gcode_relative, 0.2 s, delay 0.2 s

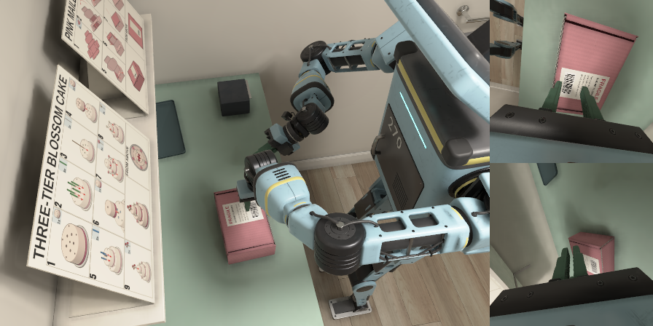R 438 -144 170, 77 12 -63, -62 -8 -78, 8. L 466 -1 125, 7 1 -100, 99 12 7, 36. Base. Camera 558 560 1184, -6 -56 -83, -99 12 0

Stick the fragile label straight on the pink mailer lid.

T1 G91 G1 X-0.1 Y-0.8 Z0.6 A0.0 B0.0 C0.0 S67.9
T2 G91 G1 X-4.6 Y32.4 Z28.7 A0.0 B-2.4 C0.0 S79.5
